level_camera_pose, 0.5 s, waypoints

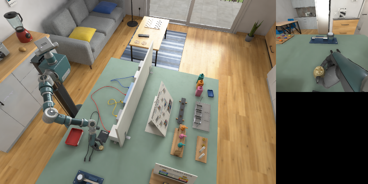R -338 1420 468, 55 78 -29, -46 0 -89, 20, tips 15 21 124, 15 68 125, 7 44 73, -10 40 65, -21 39 59. Base. Camera 2289, -1 80 60, 100 1 0
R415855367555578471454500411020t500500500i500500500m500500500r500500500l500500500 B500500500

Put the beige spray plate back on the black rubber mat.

R415851370555578471454500411005t501509498i501491498m500500495r500500495l500501496
